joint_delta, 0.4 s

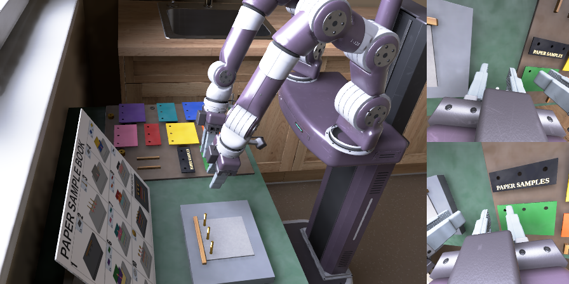R joints -32 20 35 93 30 17 5, 416 70 874, 16 27 -95, 0 -96 -27, 31. L joints 8 12 39 105 44 22 -47, 416 179 871, 16 -24 -96, 0 -97 25, 37. Torso joints 668. Base. Camera 623 941 1555, -20 -79 -59, -98 19 8

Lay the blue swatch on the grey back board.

R651389619527598533257500 L326515485509543458621500 B500500500
